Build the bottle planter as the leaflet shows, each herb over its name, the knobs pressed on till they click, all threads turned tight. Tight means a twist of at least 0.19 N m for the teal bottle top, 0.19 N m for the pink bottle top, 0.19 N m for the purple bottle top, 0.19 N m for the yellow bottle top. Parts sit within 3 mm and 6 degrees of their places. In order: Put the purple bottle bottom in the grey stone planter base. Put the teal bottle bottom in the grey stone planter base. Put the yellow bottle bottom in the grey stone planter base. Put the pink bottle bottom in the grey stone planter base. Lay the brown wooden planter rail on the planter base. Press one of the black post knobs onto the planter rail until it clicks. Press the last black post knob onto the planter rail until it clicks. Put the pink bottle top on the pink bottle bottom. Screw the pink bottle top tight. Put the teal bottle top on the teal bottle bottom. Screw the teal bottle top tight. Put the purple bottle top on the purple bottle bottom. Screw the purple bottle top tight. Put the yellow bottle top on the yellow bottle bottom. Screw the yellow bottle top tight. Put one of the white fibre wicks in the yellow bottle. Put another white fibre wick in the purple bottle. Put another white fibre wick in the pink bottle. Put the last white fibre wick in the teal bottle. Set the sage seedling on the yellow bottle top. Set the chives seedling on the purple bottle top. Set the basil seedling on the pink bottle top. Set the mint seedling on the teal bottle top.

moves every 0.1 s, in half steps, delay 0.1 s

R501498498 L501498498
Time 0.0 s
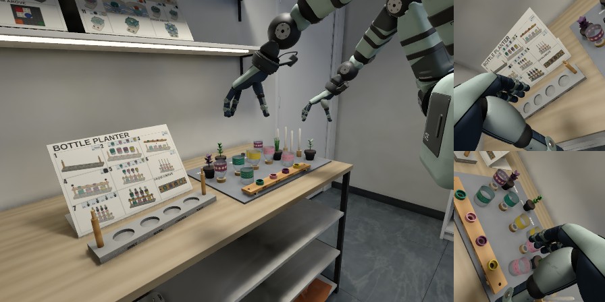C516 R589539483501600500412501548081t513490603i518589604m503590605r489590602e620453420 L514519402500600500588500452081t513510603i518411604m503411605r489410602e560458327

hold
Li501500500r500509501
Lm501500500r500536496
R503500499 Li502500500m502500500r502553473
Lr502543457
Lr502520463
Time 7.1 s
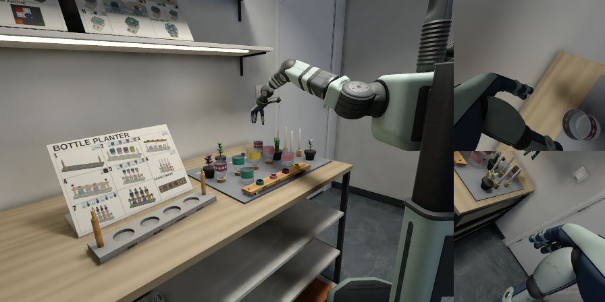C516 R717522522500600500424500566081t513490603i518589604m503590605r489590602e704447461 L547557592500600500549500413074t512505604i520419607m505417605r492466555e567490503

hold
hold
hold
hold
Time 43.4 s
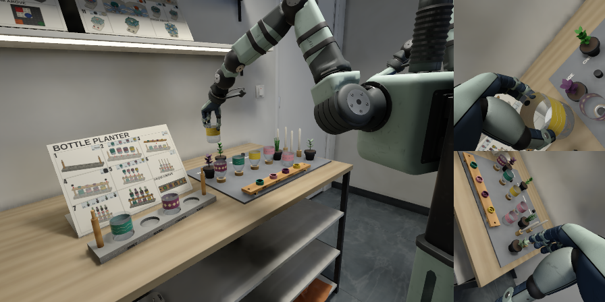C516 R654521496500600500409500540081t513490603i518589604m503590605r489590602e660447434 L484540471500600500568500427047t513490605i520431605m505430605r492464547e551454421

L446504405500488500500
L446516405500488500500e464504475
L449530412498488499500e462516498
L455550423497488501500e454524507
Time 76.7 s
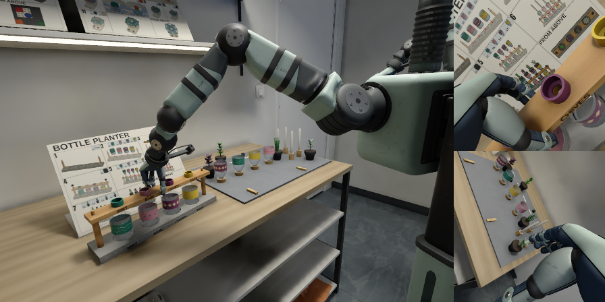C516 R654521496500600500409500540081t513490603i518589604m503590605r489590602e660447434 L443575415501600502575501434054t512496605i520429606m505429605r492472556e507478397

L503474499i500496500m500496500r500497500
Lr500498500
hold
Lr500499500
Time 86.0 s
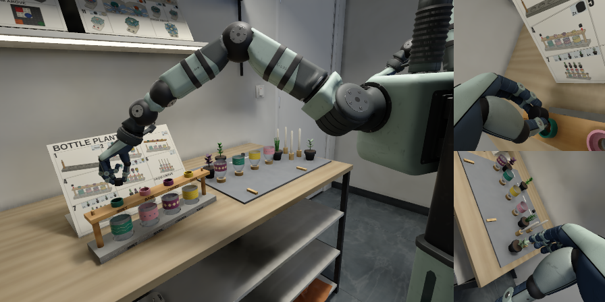C516 R654521496500600500409500540081t513490603i518589604m503590605r489590602e660447434 L421560397501600497599499516013t512474604i520449606m505447605r493472556e509477403

L462514428501480503500
L474512446502486501500
L487504469500492500500
hold
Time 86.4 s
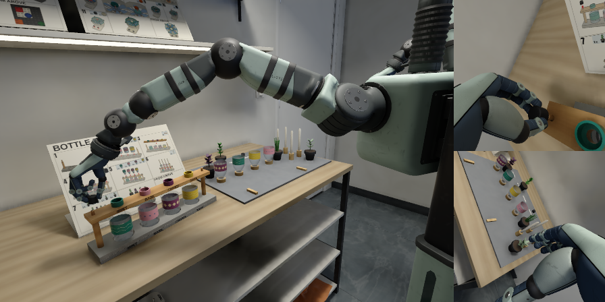C516 R654521496500600500409500540081t513490603i518589604m503590605r489590602e660447434 L412564381501600498595499530013t512474604i520449606m505447605r493472556e502486396

L503496499499500502500
hold
hold
L502504501502500501500
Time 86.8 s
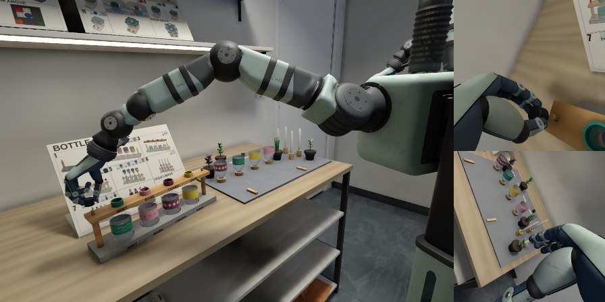C516 R654522496500600500409500540081t513490603i518589604m503590605r489590602e660447435 L412564380501600497595500531013t512474604i520449606m505447605r493472556e502487395

L503510502
L505512503502500501500
L505510503503500502500
L503506502
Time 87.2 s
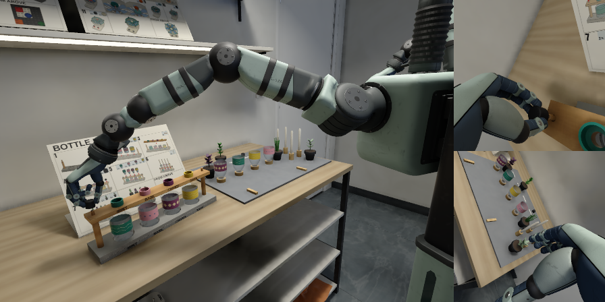C516 R654521496500600500409500540081t513490603i518589604m503590605r489590602e660447434 L412566381501600498595500531013t512474604i520449606m505447605r493472556e501488395

hold
hold
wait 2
L502500497501500498500
L502504497
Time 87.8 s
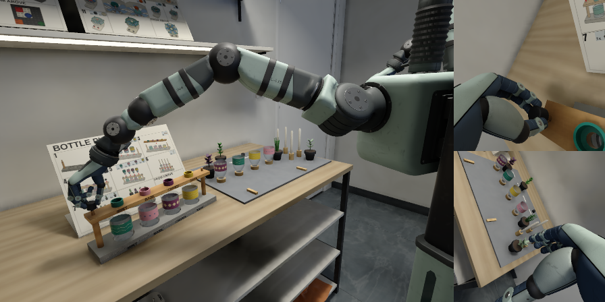C516 R654521496500600500409500540081t513490603i518589604m503590605r489590602e660447434 L412567381500600499595500531013t512474604i520449606m505447605r493472556e501488395

L502506497502500501500
L503508499
L503508499
L503508499
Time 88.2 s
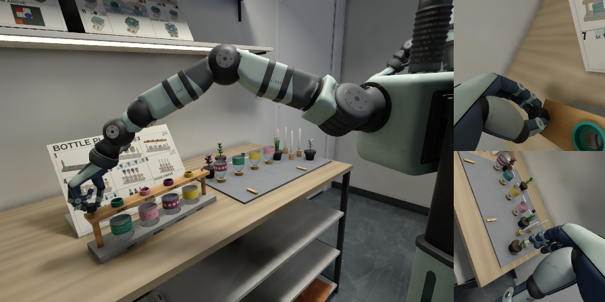C516 R654521496500600500409500540081t513490603i518589604m503590605r489590602e660447434 L412568381500600500595500531013t512474604i520449606m505447605r493472556e501489395

L503508499
L504508498
hold
hold
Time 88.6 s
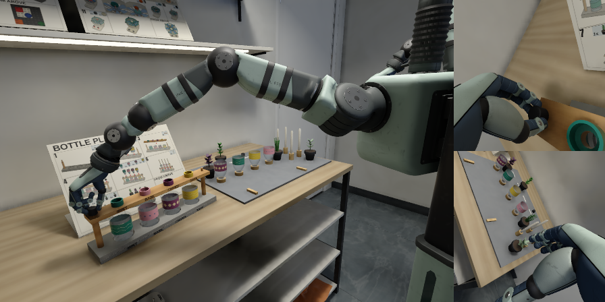C516 R654521496500600500409500540081t513490603i518589604m503590605r489590602e660447434 L412571381500600500595500531013t512474604i520449606m505448605r493472556e500490395

L503498499
hold
L503500499
L503504499
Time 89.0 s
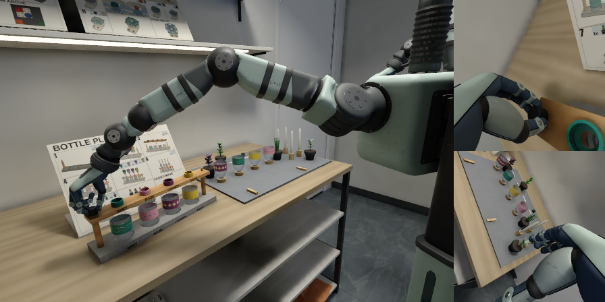C516 R654521496500600500409500540081t513490603i518589604m503590605r489590602e660447434 L412571381500600500595500531013t512474604i520449605m505448605r493472556e500490395

L504508498
L504510498
L504514498
L504518498
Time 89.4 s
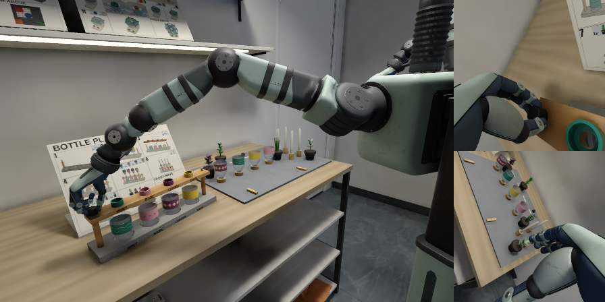C516 R654521496500600500409500540081t513490603i518589604m503590605r489590602e660447435 L412571381499600500595501531013t512474604i520450605m505448605r493472556e500491395

L504520498
L504524498
L504526498
L504530498
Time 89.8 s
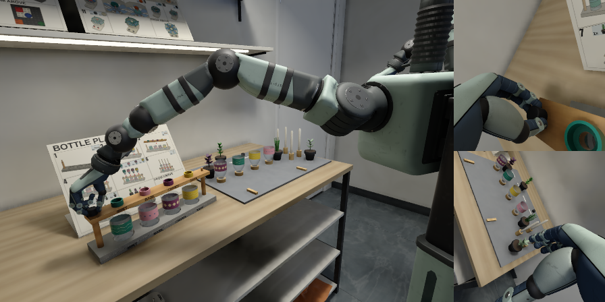C516 R654522496500600500409500540081t513490603i518589604m503590605r489590602e660447435 L412571381498600500595502531012t512474604i520450605m505448604r493472556e500492395

L504532498
hold
L497504498500500500500
Lm500509497
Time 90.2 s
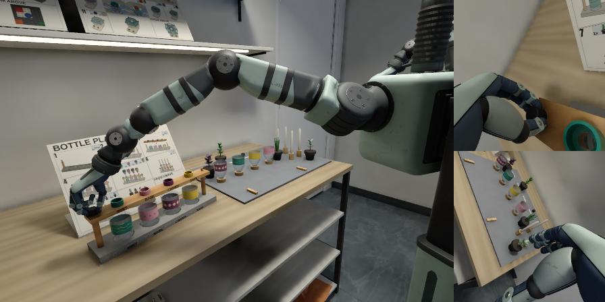C516 R655522496500600500409500540081t513490603i518589604m503590605r489590602e660447435 L412572381498600500595502531012t512474604i520451605m505448604r493472556e499492395

hold
Li498511496
hold
L498506499
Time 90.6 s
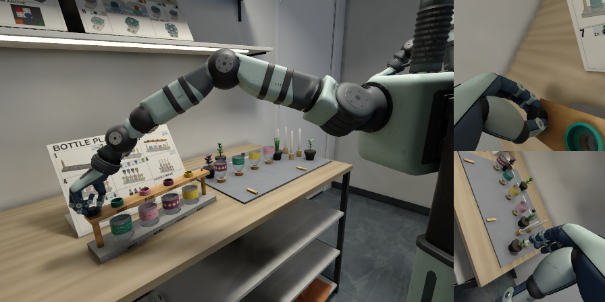C516 R654521496500600500409500540081t513490603i518589604m503590605r489590602e660447434 L411571381498600499595502531012t512475604i519452605m505449604r493472556e500492395

Lt501486496i499506498m500504499
L498504499t500499500i501500500m500501500
Lt500501500i500499500m500499500
hold
L501500498t500499500i500499500m500499500
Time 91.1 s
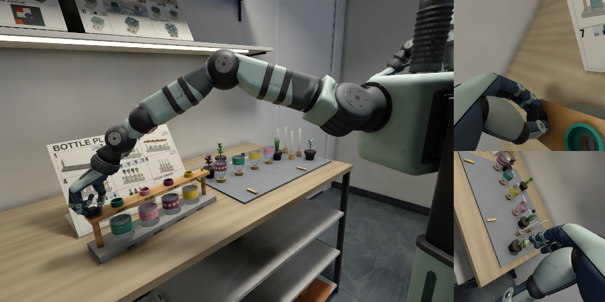C516 R654521496500600500409500540081t513490603i518589604m503590605r489590602e660447434 L411572381498600500595502531016t512478605i520451605m505448605r493472556e500492395

Lt501499500i500498500m500498500
Lt501503499i500494500m500495500
Lt501506499i500489500m500491500r500497500
Lt501509499i500489500m500491500r499496500
